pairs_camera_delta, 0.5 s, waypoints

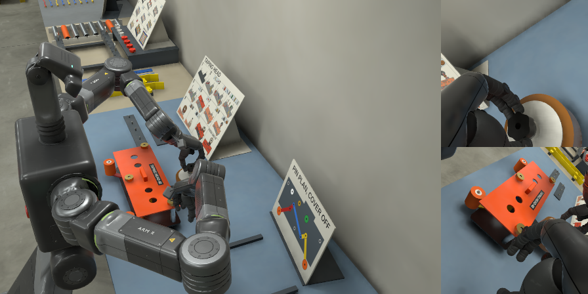R -100 185 1293, -1 83 56, -53 -48 70, 44, tips 15 17 124, 24 76 125, 6 76 125, -10 40 66, -22 39 59. L -99 64 1572, -2 82 57, -83 30 -47, 30, tips 16 -21 124, 24 -67 125, 7 -65 125, -10 -43 56, -22 -42 51. Base. Camera 1063, 1 -83 -56

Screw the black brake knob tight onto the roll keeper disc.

R: position x=-1 y=+0 z=+0 grip=+1 thumb thumb_x=+0 thumb_y=+0 thumb_z=+0 index index_x=+0 index_y=+0 index_z=+0 middle middle_x=+0 middle_y=-1 middle_z=+0 ring ring_x=+0 ring_y=+0 ring_z=+0 little little_x=+1 little_y=+0 little_z=+0 | L: position x=+9 y=-5 z=+9 rotation rx=-0.5 ry=+0.5 rz=-0.7 grip=+11 thumb thumb_x=-1 thumb_y=+6 thumb_z=+0 index index_x=+0 index_y=-8 index_z=+0 middle middle_x=+0 middle_y=-9 middle_z=+0 ring ring_x=+0 ring_y=+1 ring_z=+2 little little_x=+1 little_y=+1 little_z=+1 | base forward=+0 left=+0 turn_left=+0.0
